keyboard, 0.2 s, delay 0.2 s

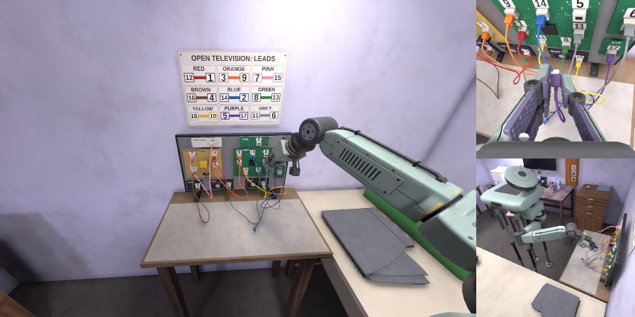R 127 300 542, -31 73 60, 95 19 26, 13. Base. Head -3 27. Camera 565, 0 45 89, 100 0 0

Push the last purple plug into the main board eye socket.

> d2 w19 e2 x13
